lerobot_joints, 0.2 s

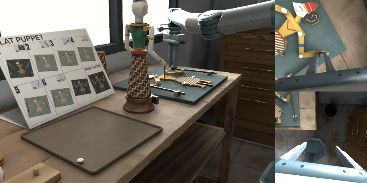R joints 107 33 -79 129 -67 97 -82, 416 -113 286, 0 0 -100, 0 -100 0, 128. L joints 75 21 -69 61 70 -96 110, 763 190 49, 0 0 -100, 96 -29 0, 24. Torso joints 617. Base. Camera -22 1418 365, 61 -73 -31, -76 -64 0
{"right_j1.pos": 106.7, "right_j2.pos": 33.1, "right_j3.pos": -79.0, "right_j4.pos": 128.6, "right_j5.pos": -66.5, "right_j6.pos": 96.5, "right_j7.pos": -81.8, "right_grip.pos": 100, "left_j1.pos": 74.9, "left_j2.pos": 20.9, "left_j3.pos": -69.2, "left_j4.pos": 60.8, "left_j5.pos": 70.0, "left_j6.pos": -96.0, "left_j7.pos": 109.7, "left_grip.pos": 19, "t1.pos": 616.6, "forward.pos": 0.0, "left.pos": 0.0, "turn_left.pos": 0.0}

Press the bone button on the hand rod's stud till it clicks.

{"right_j1.pos": 106.7, "right_j2.pos": 33.1, "right_j3.pos": -79.0, "right_j4.pos": 128.7, "right_j5.pos": -66.6, "right_j6.pos": 96.5, "right_j7.pos": -81.8, "right_grip.pos": 100, "left_j1.pos": 75.0, "left_j2.pos": 20.9, "left_j3.pos": -69.2, "left_j4.pos": 60.8, "left_j5.pos": 70.1, "left_j6.pos": -96.0, "left_j7.pos": 109.6, "left_grip.pos": 0, "t1.pos": 616.6, "forward.pos": 0.0, "left.pos": 0.1, "turn_left.pos": 0.0}
